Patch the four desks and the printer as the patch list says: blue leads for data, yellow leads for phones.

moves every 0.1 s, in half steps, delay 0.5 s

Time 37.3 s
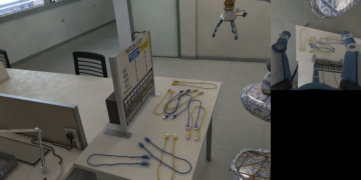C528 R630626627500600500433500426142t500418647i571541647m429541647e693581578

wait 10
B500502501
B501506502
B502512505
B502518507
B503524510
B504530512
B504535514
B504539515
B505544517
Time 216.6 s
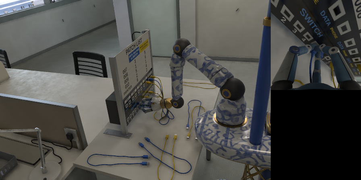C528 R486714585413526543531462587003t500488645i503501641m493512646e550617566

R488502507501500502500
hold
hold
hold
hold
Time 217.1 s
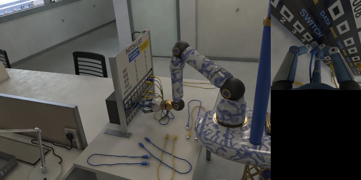C528 R486714585412521543533462586003t500488645i503501641m493512645e549621568

hold
hold
hold
hold
hold
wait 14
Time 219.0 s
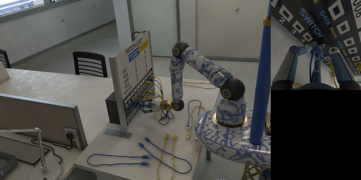C528 R486715586412520543533461586003t500488645i503501641m493512645e549621568

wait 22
R490502505
R488502505
R488502507
R486502506
hold
hold
hold
hold
hold
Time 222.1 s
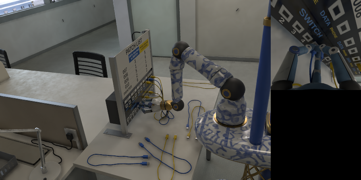C528 R486715586412520543534461586003t500488645i503501641m493512646e549622568

hold
R486502506
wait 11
R491502503t500520488i484491487m524479479
R495502503t500516491i488493491m519482484
R499502502t500505497i501500500m506489494
R502502499500498500500t500495501i512507505m494497500
R510500495500496494500t500493502i514509506m491498501
R519500491500496485500t500493502i514509506m490498501
R526498489499494475500t500495501i507504502m491499501
R524494489497494468500t500499500i502501500m492498500
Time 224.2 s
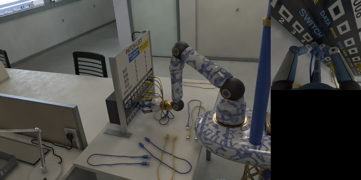C528 R486715586412520543533461586003t500488645i503501641m493512646e549622568

R514496494497494468500
R504500499498494472500m496499501
R502500501499496483500
Rm499500501
hold
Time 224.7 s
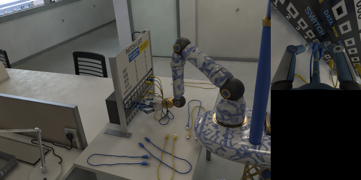C528 R489715584414532540524457587024t500480647i517510647m484510646e551615566

Rm501500500
Rt500503500i498499500m503500500
Rt500505500i496498500m506499500
Rt500505500m506499500
Rt500505500i496498500m506498500
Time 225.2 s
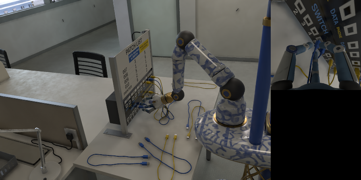C528 R491715583419546537514455588024t500481647i517510646m480509647e554605560

Rt500504500i496498500m506497499
Rt500501500i499499500m503499499
Rt500506498i493496497m509495496
Rt500511495i487492493m514492492
Rt500513493i484491490m517490489
R498500499t500506497i493496496m509495495
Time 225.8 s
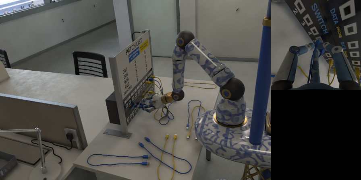C528 R491715584419546537514455588014t500487647i513508646m486508647e554605560

R496502501i494497497m507496496
R493502502
R491500503i494496497m508495496
R488500505i493496496m509495495
R486500506
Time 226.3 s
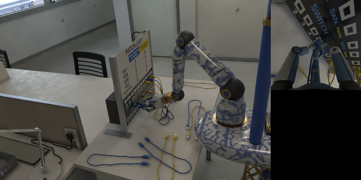C528 R491715583419546537514455588003t500491646i508505645m491505645e554605560

R486500506
R483500507i493496496
R483500507t500507497m510495495
R483500507t500508496i492495496m511495495
Rt500509496i491495496m512494494
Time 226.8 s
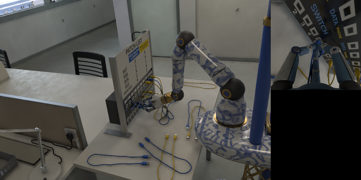C528 R490715584419546537514455588004t500491646i508505645m491505645e554605559

R488500505i491495495
Ri492495495
Rt500508496i493496496m511495495
Rt500507496i494496496m511496495
R493502504t500502498i499499499m506499497
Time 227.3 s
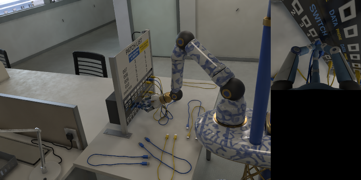C528 R489715584419546536514455588004t500490646i507504644m490504646e553605559

R498502501t500492500i508504501m496504500
R500500500t500486501i514508502m490508501
R501500498t500485501i515509503m488508501
R505500497t500491501i510506502
R509500497501500498500m492504501
R516496494498502493500m494503501
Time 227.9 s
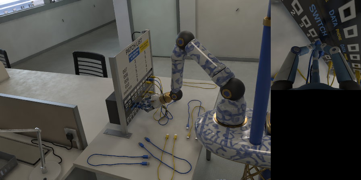C528 R489715584419546537514455588004t500490646i507504644m489504646e553606559

R526490491494502486500m494503501
R539482482487500473500
R555474477482500463500
R575468472481506465500m499500501
R586466478485516475500m501499501
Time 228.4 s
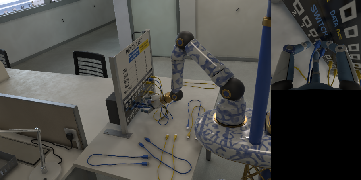C528 R489715584419546536514455588033t500475647i521512647m480512646e553605559

R574472504490534484500m502498500
R557478532494552492500m503498500
R541484550497560495500m502499499
R535486558499564498500
R532488560502564501500
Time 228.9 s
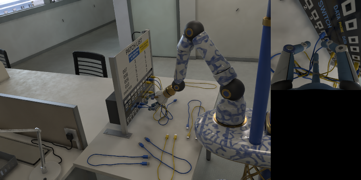C528 R502710579434568532506463593037t500475647i522513647m475515647e565590548

R530488561506564502500
R530490561510564503500
R532490562513566504500
R531490564516566503500
R530488566517564499500
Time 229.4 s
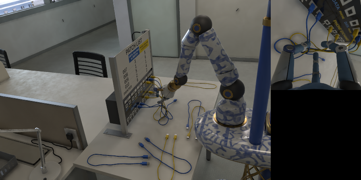C528 R518705588458575552544467584035t500475647i522513647m478513647e568583535

R530488566515564498500
R528490565511564497500
R530496567507566498500
R529508563502560499500
R522540544501544498500
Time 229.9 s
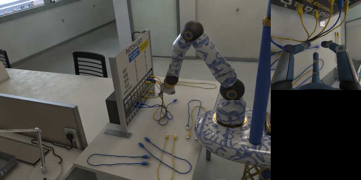C528 R528702605493568573583464542035t500475647i522513647m478513646e556587529

R513566525501524498500
R505564510502510501500
R503548503502502501500
R502526501
hold
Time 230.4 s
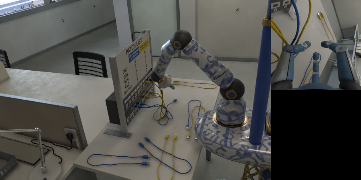C528 R537700622537562569591461487035t500475647i522513647m478513646e545598537

Rt500501499
hold
R501502498500498500500
R500512492500492500500
R500524485500482500500t500499500
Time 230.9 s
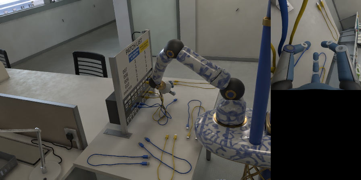C528 R539714626545562565589460476035t500475647i522513647m478513646e538610544

R503536478501472498500
R504544472501468498500
R504540474500472500500t500499501
R503528482500480500500
R503514490498490499500e485514481
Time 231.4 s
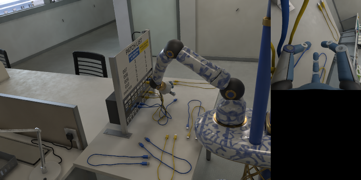C528 R539715625543562566589461478034t500476646i522513647m478513646e537610543

Re495506490
R500500500t500501500
hold
hold
hold
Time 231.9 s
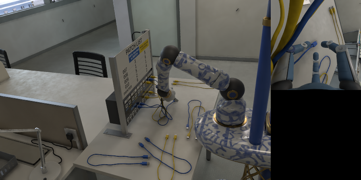C528 R539724620526562574592461500035t500474647i522513647m478513646e530614534

R520512523502496501500t500502499i498498499m502499499
R539526543t500506498i493496498m506496498
R533534535t500502499i498499499m501499499
R516532517500498500500t500504499i495498498m504498499
R505526506t500497501i502502501m498501501
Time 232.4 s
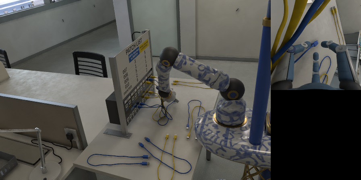C528 R540725619525562574592461502035t500475647i522513647m478513646e530615533

R501518502
Rt500497501
Rm498501502
Rt500496502m497501502
Rt500495502i501500500
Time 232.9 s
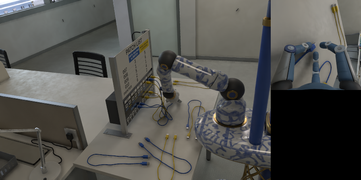C528 R545731626523561575592461504027t500479646i518510645m481511645e528622538

Rt500499502i498498500m499499501
R501508498t500505501i493496500m505496500
R499508496t500509501i490494500m508494500
R501508498t500502499i495497498m504495498
Rt500509495i486492491m514489491
R502506501t500516490i479488484m523483482
R501506498t500518489i479488483m524483481
